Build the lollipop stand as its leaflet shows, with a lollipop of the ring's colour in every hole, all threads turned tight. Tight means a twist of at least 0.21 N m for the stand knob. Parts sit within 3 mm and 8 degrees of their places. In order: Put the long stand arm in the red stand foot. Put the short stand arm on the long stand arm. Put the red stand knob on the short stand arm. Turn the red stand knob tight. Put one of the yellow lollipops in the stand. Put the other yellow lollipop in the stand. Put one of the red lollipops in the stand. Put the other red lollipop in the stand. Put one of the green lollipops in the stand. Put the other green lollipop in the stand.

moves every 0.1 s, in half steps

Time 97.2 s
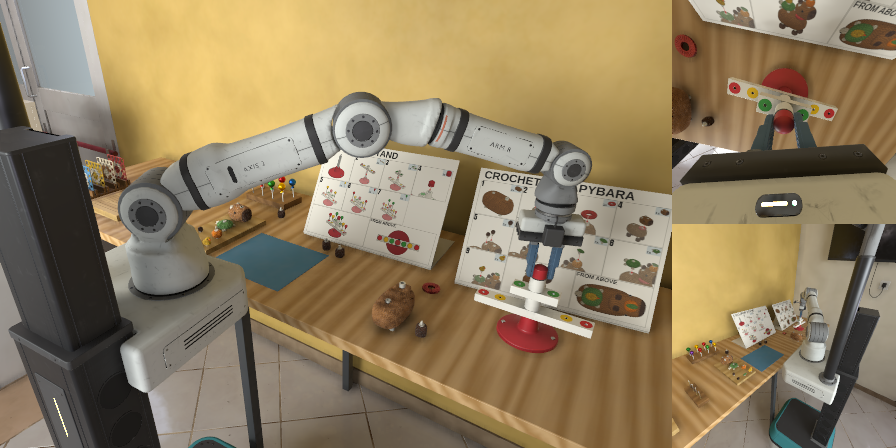C525 R602619447500600501594500467027e511543446

R500500500497610500500
R500500500500610500500
R501500501500610500500
R503500500499612499500
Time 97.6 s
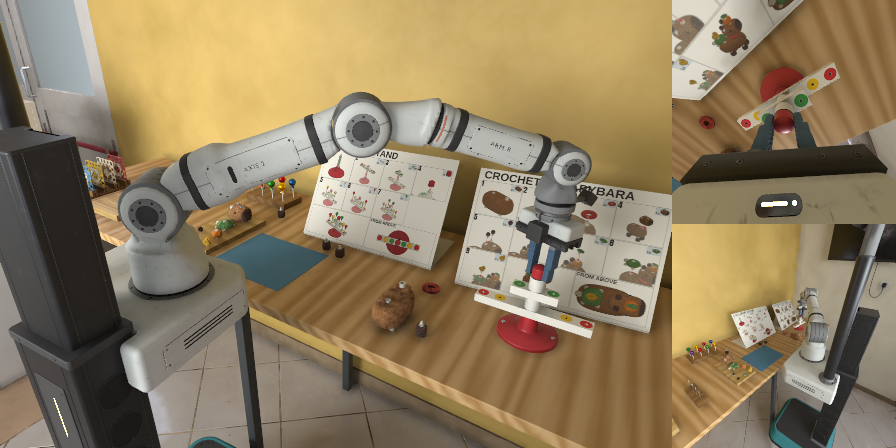C525 R602619447500600500548500413027e511543446

R501500499499612499500
R501500499499610499500
R501500499499610499500
R501500499499610499500
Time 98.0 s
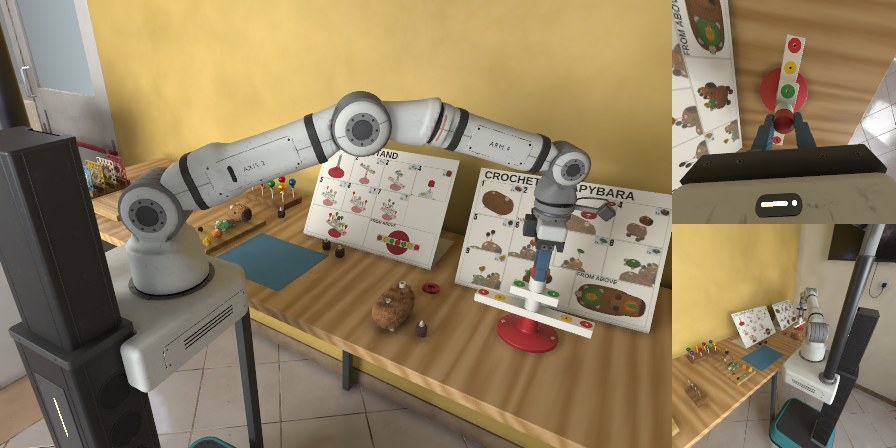C525 R602619447500600500458500409027e511542446

R501502499499610499500
R501502499499610501500
R501502499499612501500
R500502497497612500500
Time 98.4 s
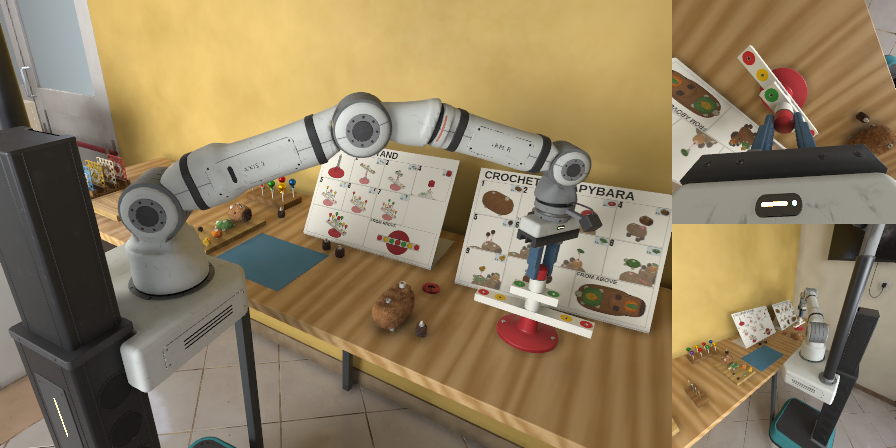C525 R602619448500600500404500471027e511543446

R500502497497610500500
R500502497499610499500
R500502497500610500500
R500502497500610500500
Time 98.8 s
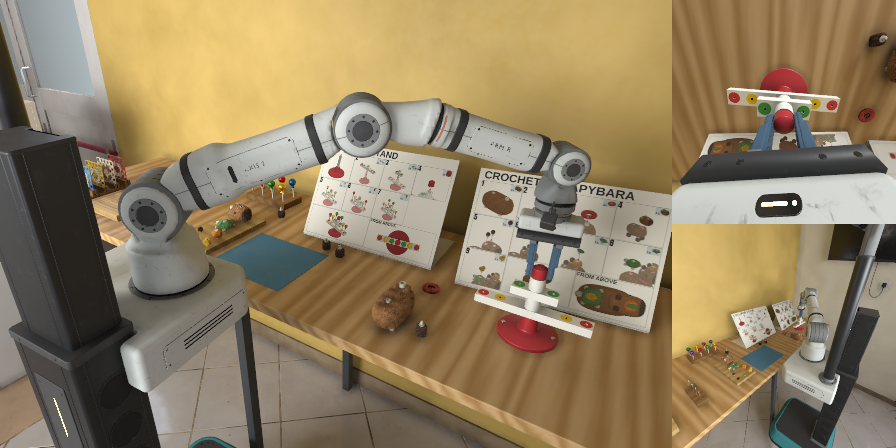C525 R603619447500600500414500550027e511543446

R500502497499610501500
R500502497499612501500
R499502499499604499500
R499502499499564499500
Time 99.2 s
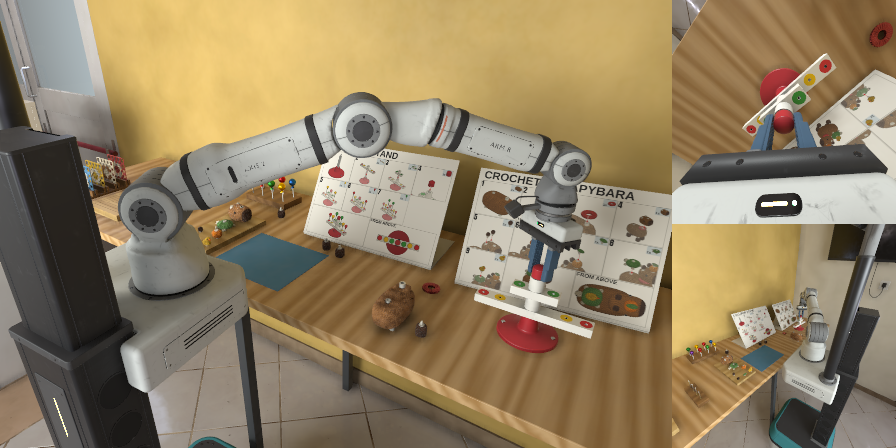C525 R603619447500600500473500596027e511543446

R499502499499522501500
hold
hold
R499502499500454500511
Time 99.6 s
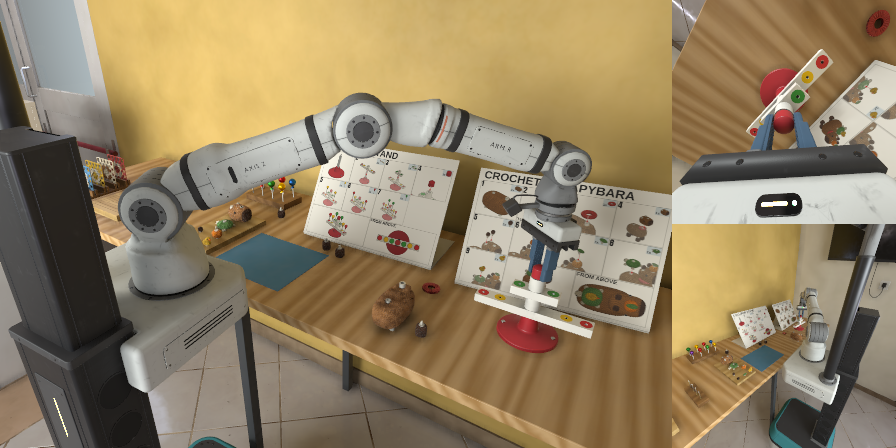C525 R603619447500600500473500596027e511543446

R499502499500408500500
R499502499500390500500
R499500499500388500500
R500498500500388500500
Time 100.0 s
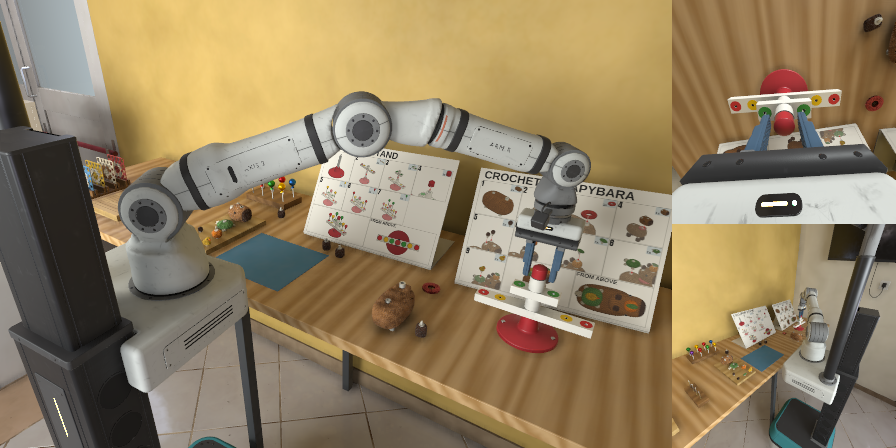C525 R602620447500600500411500546038e511543446

R501498501500390500500
R501498501501390501500
R500498500501390501500
R499500499500390500500
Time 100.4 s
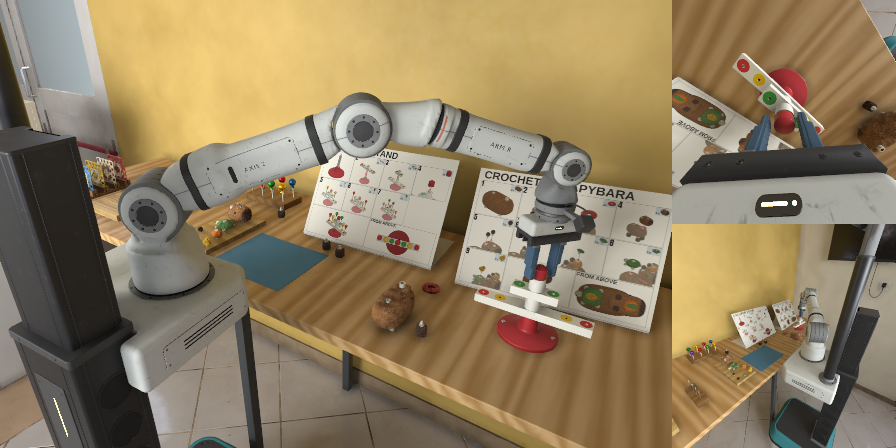C525 R603619447500600500406500466038e511543446

R499500499500390500500
R500500500500390500500
R501500501501390501500
R500500500501388501500
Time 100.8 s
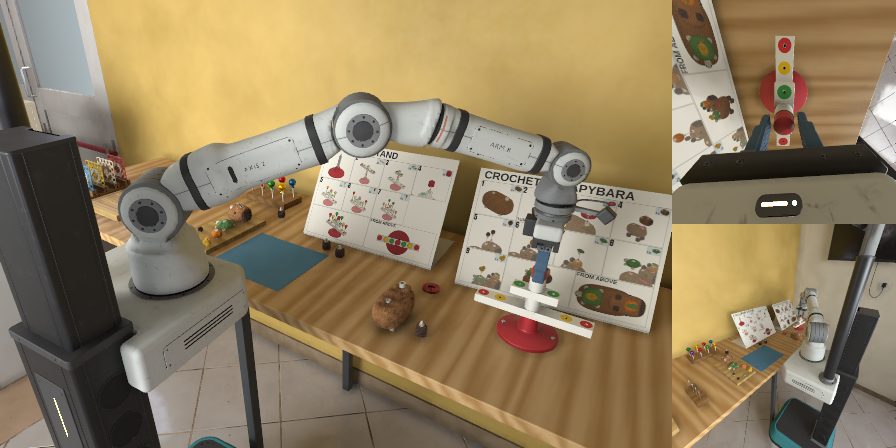C525 R603619447500600500462500407038e511543446

R500500500500388500500
R499500499500390500500
R500498500500390500500
R500500500501390501500
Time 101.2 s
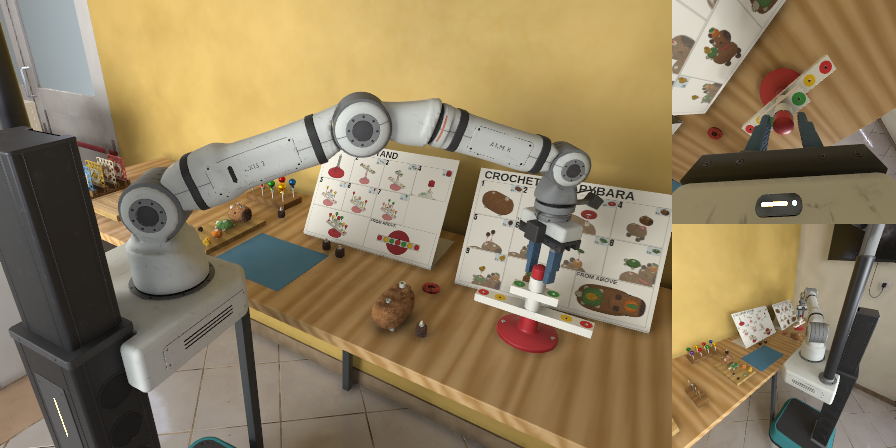C525 R603619447500600500543500410038e511543446

R500500500501390501500
R500500500500390500500
R500500500500390500500
R499500501500390500500
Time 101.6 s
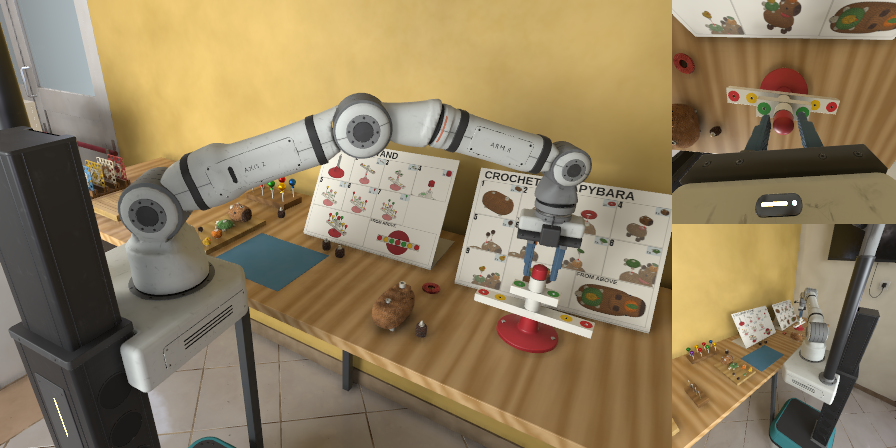C525 R603619447500600500596500471038e511543446

R500500500501390501500
R500498500501390501500
R499500499501390499500
R500500500501390499500
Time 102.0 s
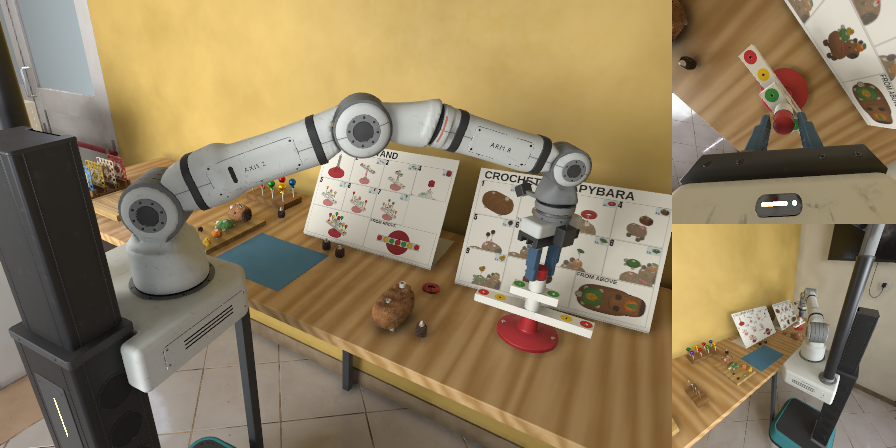C525 R603619447500600500586500552038e511543446

R499498499500390500500
R500500500500390500500
R500500500500398500500
R500500500500436500500
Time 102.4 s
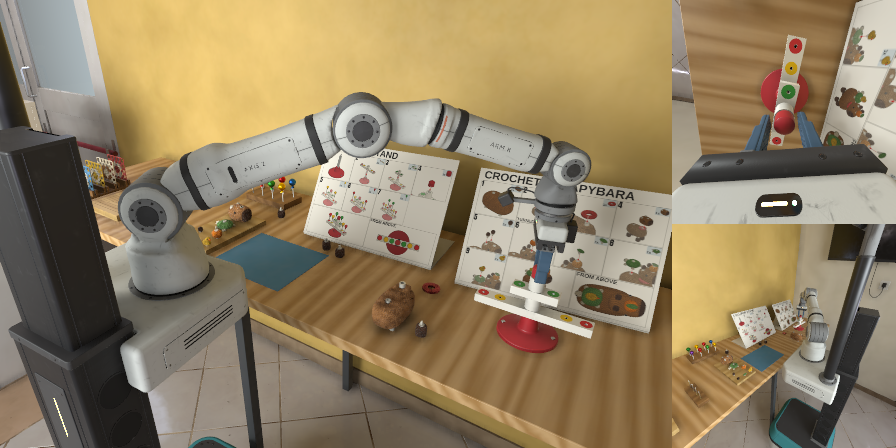C525 R603619447500600500526500596038e511543446

R500500500500476500500
hold
hold
R500498500500548500486
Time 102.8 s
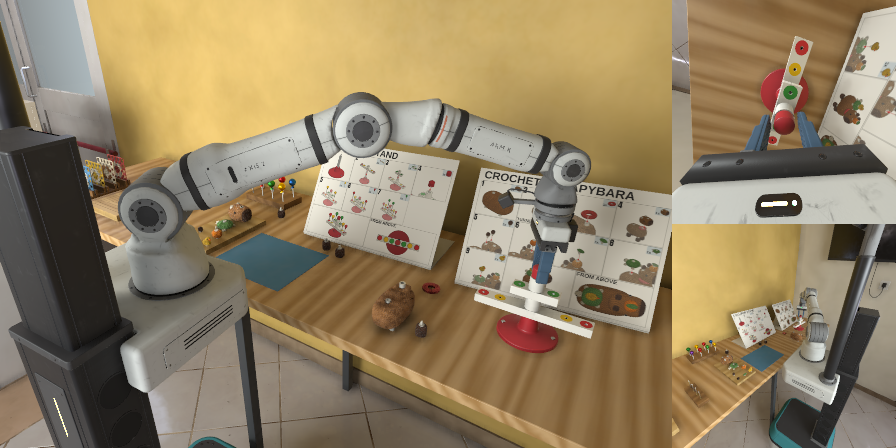C525 R603619447500600500526500597038e511543446

R500500500500594500500
R500500500500610500500
R500500500500610500500
R500500500500610500500
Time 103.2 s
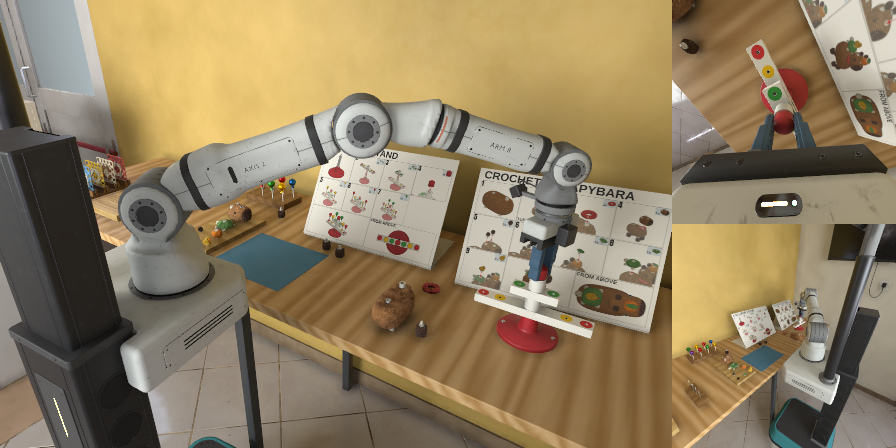C525 R603619447500600500588500547027e511543446

R500500500500610500500
R500500500499610499500
R500500500497610500500
R500500500500610500500
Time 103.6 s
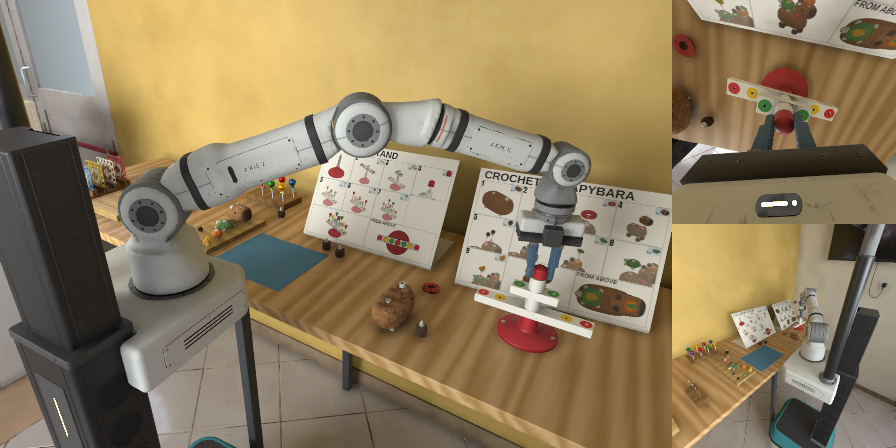C525 R602620447500600500594500467027e511543446

R500500500500610500500
R500500500500610500500
R501500499500610500500
R501500499500612500500
